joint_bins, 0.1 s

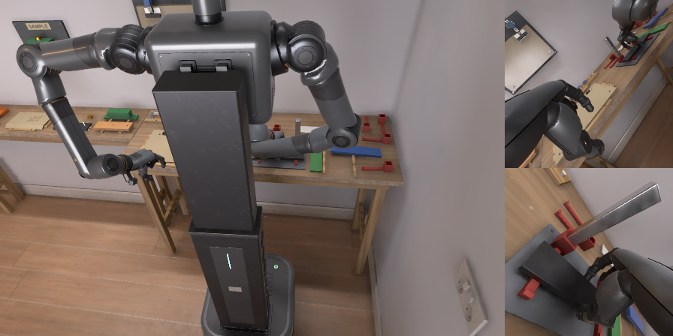R joints 2 31 -73 93 -32 -81 88, 341 -134 836, -1 -34 -94, 98 -18 5, 25, tips 15 18 123, 26 76 124, 6 45 64, -14 43 56. L joints 14 89 -123 110 -99 -69 149, 102 304 943, 30 -7 -95, -86 41 -30, 32, tips 17 -13 123, 26 -79 125, 6 -44 75, -13 -40 67. Torso joints 872. Base. Camera -735 -212 1772, 72 13 -68, 11 -99 -7

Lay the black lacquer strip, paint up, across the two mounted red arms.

128 128 128 128 128 128 128 27 128 128 128 128 128 128 128 128 128 128 128 128 128 128 128 128 128 128 128 84 128 128 128 128 128 128 128 128 128 128 128 128 128 128 128 128
